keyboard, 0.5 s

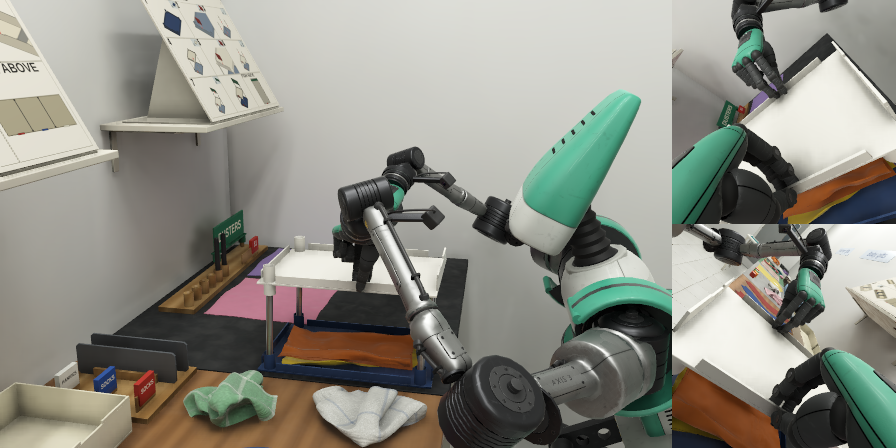R 82 374 1267, -24 93 -28, -31 -35 -89, 0, tips 15 42 124, 25 53 125, 7 55 125, -10 43 56, -22 42 51. L 40 373 1061, -10 98 19, -4 19 -98, 0, tips 14 -40 123, 23 -51 124, 6 -54 126, -10 -43 56, -22 -42 50. Base. Camera 556, 0 25 97, 100 0 0

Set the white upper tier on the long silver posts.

R> r14 L> d1 r15
